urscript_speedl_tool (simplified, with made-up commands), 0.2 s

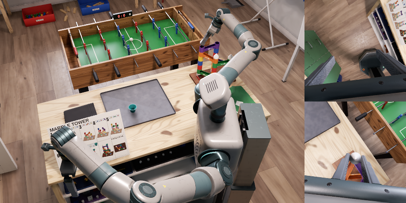R 331 1280 1815, -38 91 15, 37 0 93, 34. L -316 1110 653, 0 100 0, 3 0 100, 128. Base. Camera 1610, -1 72 70, 100 2 0

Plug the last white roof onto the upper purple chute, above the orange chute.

right: speedl(in_tool([-0.027, 0.005, 0.059, 0.00, 0.00, 0.00]), a=5)
right: rq_move(206)
left: speedl(in_tool([0.000, 0.000, 0.000, 0.00, 0.00, 0.00]), a=5)
left: rq_move(0)
set_base([0.000, 0.000, 0.00])
